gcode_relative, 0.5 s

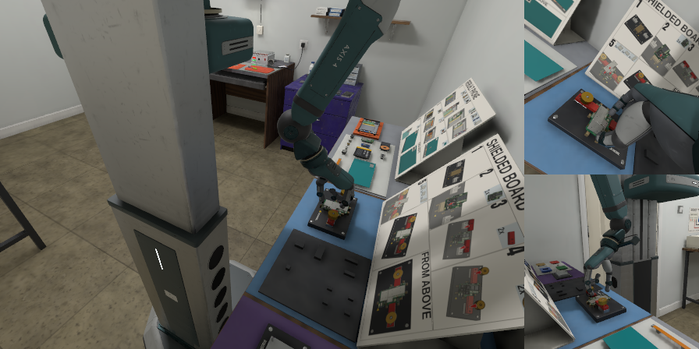R 139 -342 48, 14 -2 -99, -2 -100 1, 24, tips 15 20 124, 15 74 125, 6 43 74. Base. Camera -397 -388 483, 73 35 -58, 46 -89 4

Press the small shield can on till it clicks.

G91 G1 X-0.2 Y5.2 Z-4.3 A0.0 B0.0 C0.0 S24.1
